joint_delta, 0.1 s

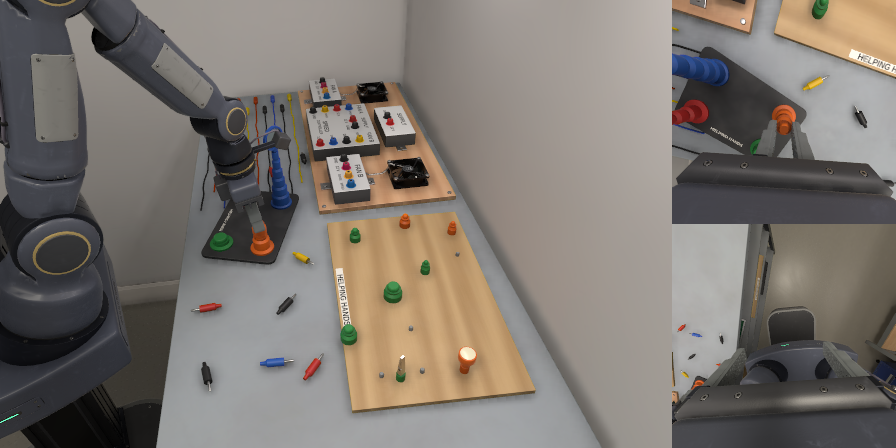R joints -61 23 -9 87 -9 87 55, 303 54 324, 0 0 -100, 0 -100 0, 110. L joints 100 -2 -6 128 17 29 -38, -7 504 79, 1 13 -99, 99 -13 0, 20. Torso joints 533. Base. Camera 711 337 671, -70 32 -64, 44 90 -3

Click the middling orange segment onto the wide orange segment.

L498511499502509487491480 B500500500
